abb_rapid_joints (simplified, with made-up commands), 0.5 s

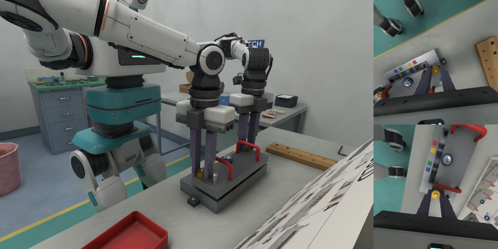R joints 106 30 -117 93 -76 71 151, 488 -151 79, 0 0 -100, 100 -6 0, 25. L joints 95 13 -102 72 98 -81 -151, 529 54 79, 0 0 -100, 48 88 0, 27. Torso joints 315. Base. Camera 699 -528 344, -53 78 -32, 82 57 1
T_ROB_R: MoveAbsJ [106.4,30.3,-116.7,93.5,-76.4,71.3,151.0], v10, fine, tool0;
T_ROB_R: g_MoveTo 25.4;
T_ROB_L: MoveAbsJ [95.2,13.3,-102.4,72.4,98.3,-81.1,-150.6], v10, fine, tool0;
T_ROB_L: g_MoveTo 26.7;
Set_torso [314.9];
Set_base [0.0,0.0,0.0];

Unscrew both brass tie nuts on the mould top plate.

T_ROB_R: MoveAbsJ [103.8,31.2,-113.1,93.2,-78.6,73.7,88.9], v30, fine, tool0;
T_ROB_R: g_MoveTo 0.0;
T_ROB_L: MoveAbsJ [97.3,13.0,-105.9,72.3,101.5,-78.8,-88.7], v30, fine, tool0;
T_ROB_L: g_MoveTo 0.0;
